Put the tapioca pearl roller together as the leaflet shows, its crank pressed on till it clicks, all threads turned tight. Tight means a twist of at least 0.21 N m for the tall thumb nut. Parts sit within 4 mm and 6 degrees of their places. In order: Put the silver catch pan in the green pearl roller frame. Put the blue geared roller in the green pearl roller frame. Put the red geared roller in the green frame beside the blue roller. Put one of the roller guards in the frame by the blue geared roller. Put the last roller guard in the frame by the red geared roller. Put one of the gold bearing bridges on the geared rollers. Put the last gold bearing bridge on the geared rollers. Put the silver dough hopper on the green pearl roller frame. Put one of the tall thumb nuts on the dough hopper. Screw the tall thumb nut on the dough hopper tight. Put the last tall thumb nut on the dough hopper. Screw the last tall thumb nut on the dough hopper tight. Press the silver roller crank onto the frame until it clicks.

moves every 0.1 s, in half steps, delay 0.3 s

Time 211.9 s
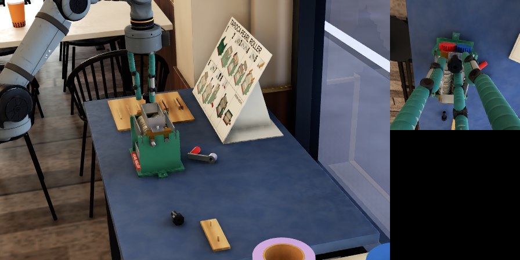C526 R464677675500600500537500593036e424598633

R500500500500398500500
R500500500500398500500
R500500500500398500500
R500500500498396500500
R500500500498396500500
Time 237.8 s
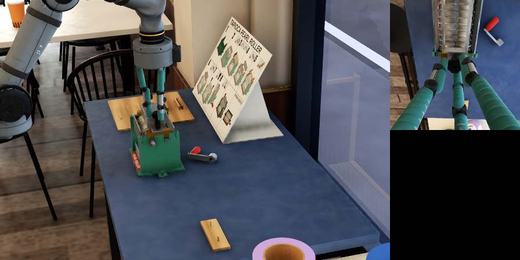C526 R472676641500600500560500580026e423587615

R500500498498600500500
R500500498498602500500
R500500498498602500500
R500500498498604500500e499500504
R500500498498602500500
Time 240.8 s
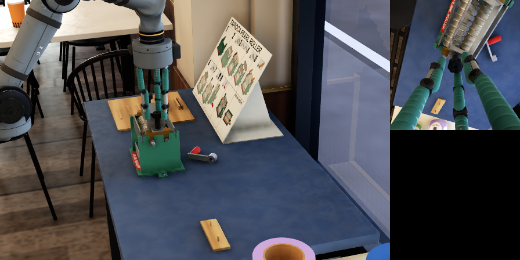C526 R472677641500600499504501600036e422587614

R500500500500396500500
R500502500500396502500
R500500500500396502500
R500500500500396500500
R500500500500396500500
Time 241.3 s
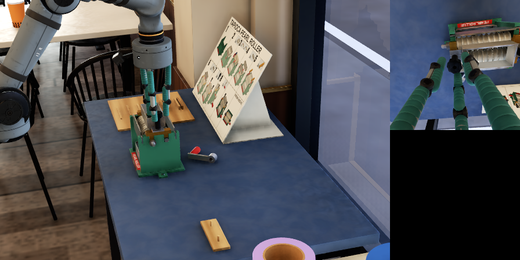C526 R472676641500600500418500557036e422588613

R500500500500394500500
R500500500500396500500
R500500500500394500500
R500500500498396500500
R500500500498396500500
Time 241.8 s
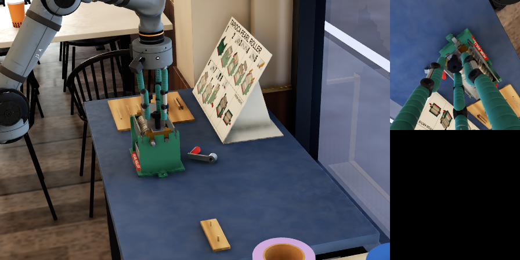C526 R472677641500600500408500461036e423588613

R500500500500404502482
R500500500500442500500
R500500500500490500500
R498500500500546500500
R498500500500590500500e501502496
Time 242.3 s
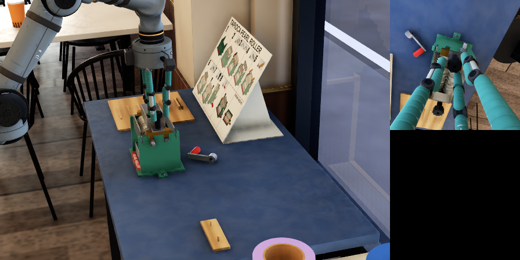C526 R472676641500600499476499403031e423589612

R498500500500606500500
R498500500500608500500
R498500500500608500500
R498500500500608500500
R498500500500610500500
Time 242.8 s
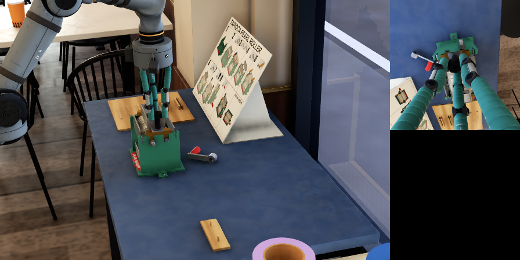C526 R472677641500600499424499435026e423589612

R498500500500608498500
R498500500500608498500
R498500500500608500500
R498500500500608500500
R498500500500608500500
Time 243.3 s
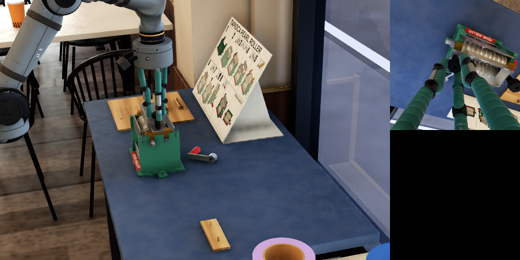C526 R472677641500600500405500532026e423588613

R498500500500608500500
R498500500500608500500
R498500500500608500500
R498500500500608500500
R498500500498608500500e498500500
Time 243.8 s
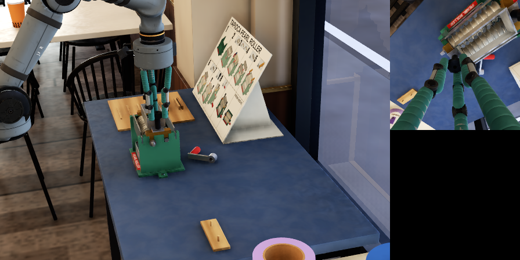C526 R472677641499600500480500598026e423587614

R498500500498608500500
R498500500500608498500
R500500500500608500500
R500500500498606500500
R500500500498606500500
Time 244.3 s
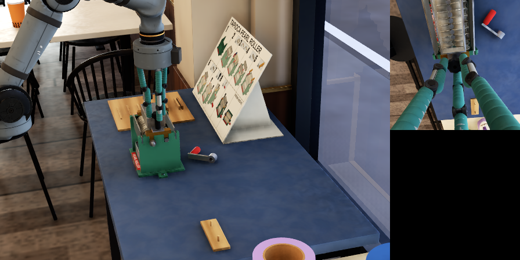C526 R472677641499600500574500568026e423587615

R500500500500608500500
R500500500498608500500
R500500500498606500500
R500500500500608500500
R500500500498608500500
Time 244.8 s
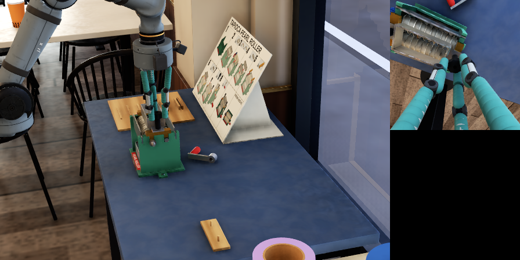C526 R472677641500600500596500472026e422586616

R500500500498598500500
R500500500500562500500
R500500500498522500500
hold
hold
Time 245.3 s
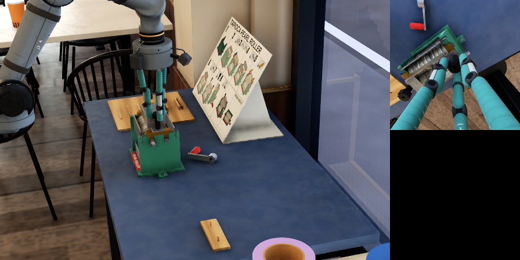C526 R472677641500600500532500405026e421585619

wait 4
R498500500
hold
hold
R500500500500490500510
R500500500500476500500
R500500502498444500500
R500500500498410500500
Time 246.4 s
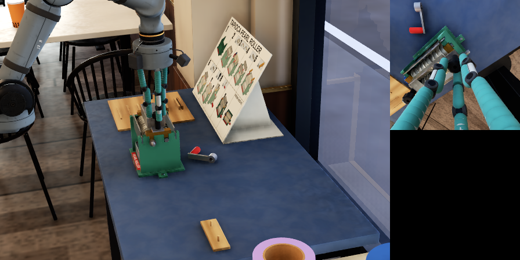C526 R472677641500600500529500404026e421585619

R500500500500396500500
R500500498502394500500e505506485
R500500500500394500500
R500500500500394500500
R500500502500396502500
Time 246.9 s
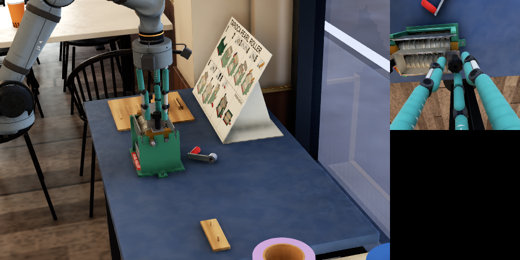C526 R472677641500600499585500447036e421585618

R500500500500396502500
R502500500502394500500
R500500500502392500500
R500500500500394500500
R500500500500396502500
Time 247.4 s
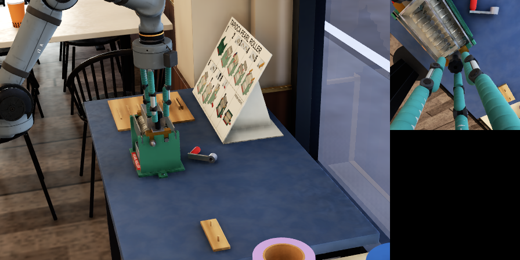C526 R472677641500600499589500545036e422586616

R500500500500394502500
R500500500500394500500
R498500500500394500500
R500500500500394500500
R500500500500394502500
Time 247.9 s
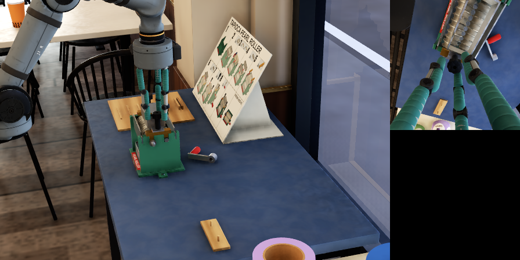C526 R472677641500600500509501600036e423587615

R500500500500394502500
R500500500500394500500
R500500498500394500500
R500500500500394502500
R500502500500394502500e505508493
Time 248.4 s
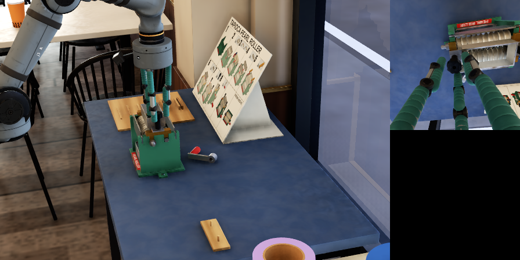C526 R472677641500600500420500560036e423588614

R500502500500394500500
R500500498500394500500
R500500500500394500500
R500500502500394500500
R500498500500394500500
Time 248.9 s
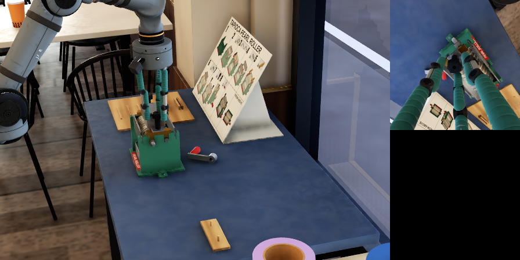C526 R472677641500600500407500463036e423589612

R500498500500402500481
R500500500500440502500
R500500500500490500500
R500500500500546500500
R498500500500588500500
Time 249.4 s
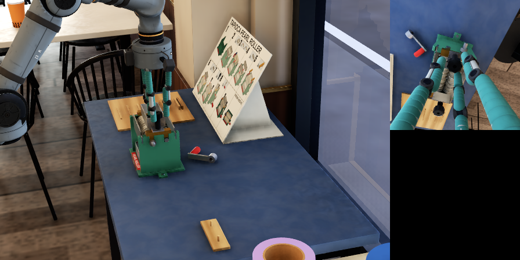C526 R472677641500600500476500403034e423589612

R498500502500606500500
R498500502500608500500
R498500502500608500500
R498500502500608500500e500504500
R498500502500608500500
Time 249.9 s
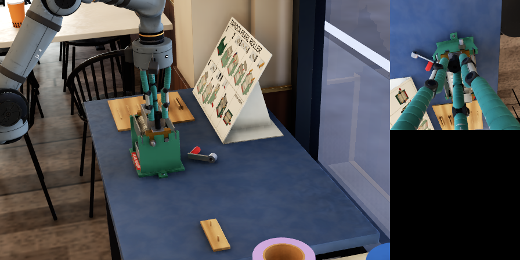C526 R472677641500600500423500436026e423589612

R498500502500608500500
R498500502500608500500
R498500502500606500500
R498500502500606500500
R498500502500608500500
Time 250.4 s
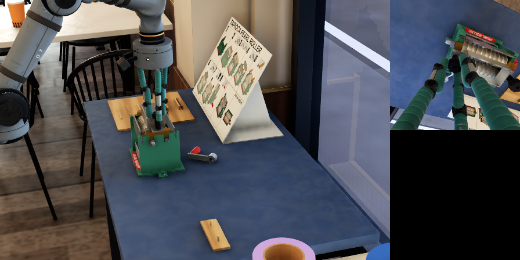C526 R472677641500600500406500533026e423589613

R498500502500608500500
R498500502500608500500
R498500502500608500500
R500500502500608500500
R500500502498608500500
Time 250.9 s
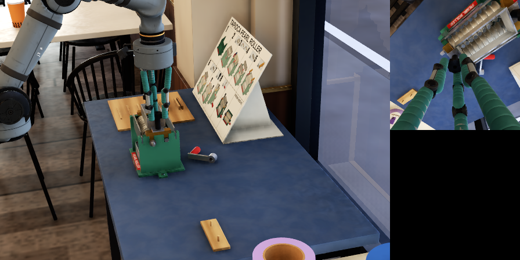C526 R472677641499600500480500598026e423588614

R500500502498608500500
R500500502500608498500e498498500
R500500502498608498500
R500500502500608500500
R500500502500606500500
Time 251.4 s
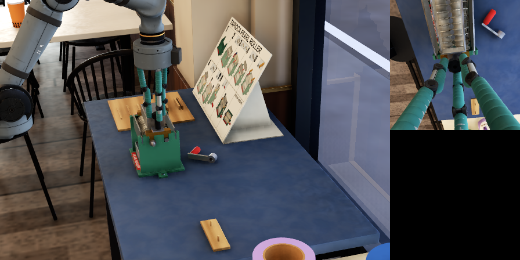C526 R472677641499600500574500568026e422587615

R500500502498608500500
R500500502498608500500
R500500502498608500500
R500500500498606500500
R500500500498606500500
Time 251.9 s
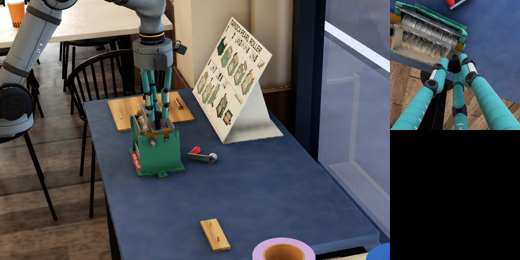C526 R472677641500600500596500471026e422586616

R500500500498600500500
R500500502498562500500
hold
hold
hold
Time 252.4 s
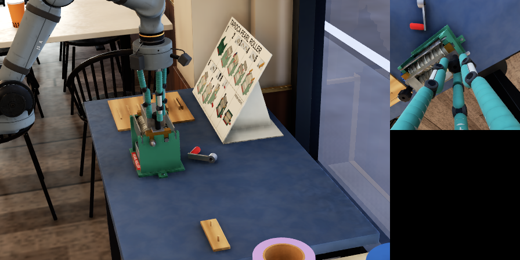C526 R472677641500600500532500405026e421585619

R500500500500492500510
R500500500500476500500
R500500500498442500500
R500500498498410500500e504504489
R500500498500396500500
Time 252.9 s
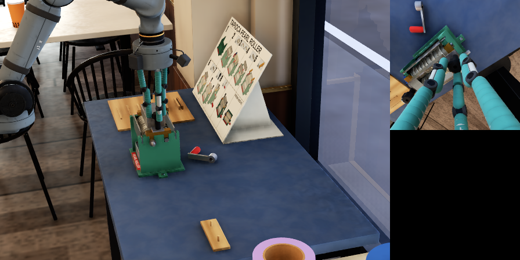C526 R472677641500600500532500405030e421585619

R500500498500394500500
R500500500500392500500
R500500502500392502500
R500500500500396502500
R500500500502396500500
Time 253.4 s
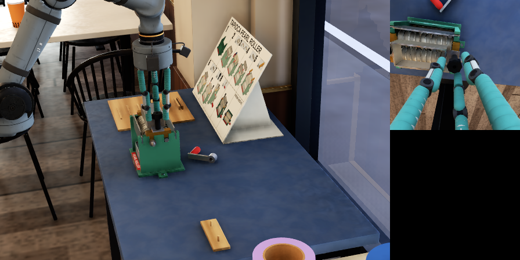C526 R472677641500600499594499465036e421586617

R500500500502394500500
R498500500500392500500
R500500500500394500500
R500500500500394502500
R500500500500394502500
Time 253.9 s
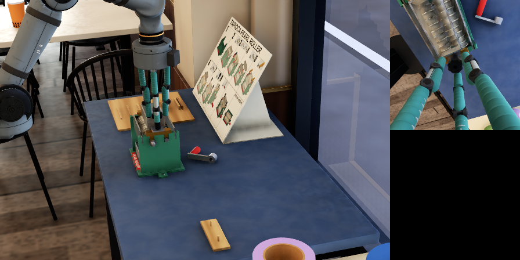C526 R472677641500600500579500561036e422586615

R500502500500392500500
R500500500500394500500
R500500500500394502500
R500500500500394502500
R500500500500394500500
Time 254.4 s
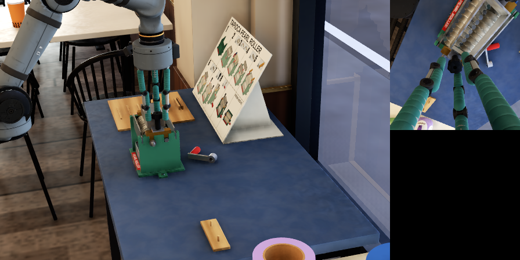C526 R472677641500600500488500599036e422587614

R500500498500394500500
R500500498500394500500
R500500500500394502500
R500500500500394502500e503508492
R500500500500394500500
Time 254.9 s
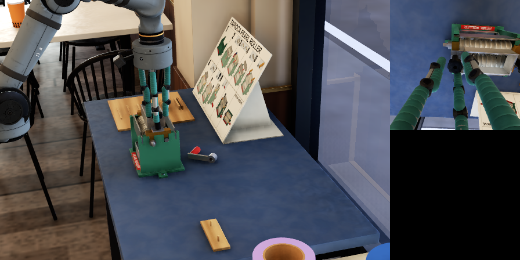C526 R472677640500600500409500542036e423588613

R498500500500394500500
R500500502500394500500
R502500502500394500500
R500500500500394500500
R498500498500402502481
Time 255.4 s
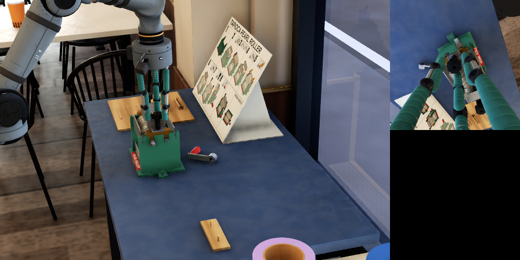C526 R472677641500600500417500445036e423589612

R500500500500440500500
R502500500500492500500
R500500500500546500500
R498500500500588500500
R498500500500606500500
